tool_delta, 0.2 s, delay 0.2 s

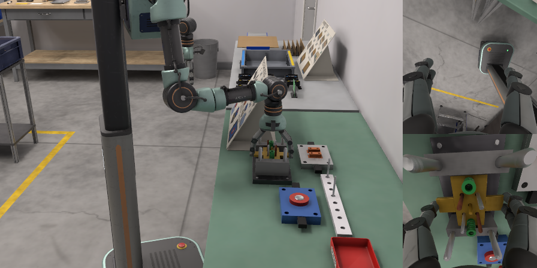R 232 718 1456, 0 100 -1, 100 0 -9, 115, tips 0 -66 146, 12 66 147, -12 66 147. L -72 629 2080, 0 100 0, 24 0 -97, 126, tips 0 75 145, 12 -74 147, -12 -74 147. Base. Camera 783, -1 40 91, 100 2 0

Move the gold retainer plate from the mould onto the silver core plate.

R499500462500500500485t500516502i500487502m500487502 L500500500 B500500500
